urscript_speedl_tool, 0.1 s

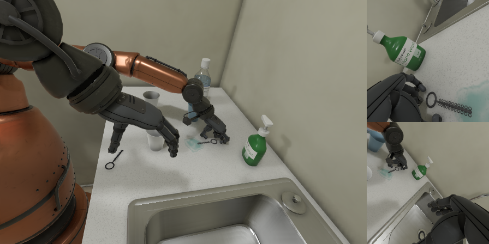R -44 226 212, 0 100 0, 98 0 22, 81, tips 13 -10 103, 18 89 104, 3 90 105, -11 90 102. L 171 445 473, 5 100 5, -94 3 34, 31, tips 13 -10 91, 13 -69 91, 5 -37 62, -8 -34 56. Camera 443, 8 61 79, 99 -12 0

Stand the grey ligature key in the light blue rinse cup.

speedl(in_tool([0.000, 0.000, 0.000, 0.00, 0.00, 0.00]), a=5) # right
rq_move(0) # right
set_thumb([0.000, 0.000, 0.000]) # right
set_index([0.000, 0.000, 0.000]) # right
set_middle([0.000, 0.000, 0.000]) # right
set_ring([0.000, 0.000, 0.000]) # right
speedl(in_tool([0.007, -0.002, -0.021, 0.00, 0.00, 0.00]), a=5) # left
rq_move(169) # left
set_thumb([0.016, -0.027, 0.001]) # left
set_index([0.014, 0.045, 0.000]) # left
set_middle([0.000, 0.000, 0.000]) # left
set_ring([0.000, 0.000, 0.000]) # left
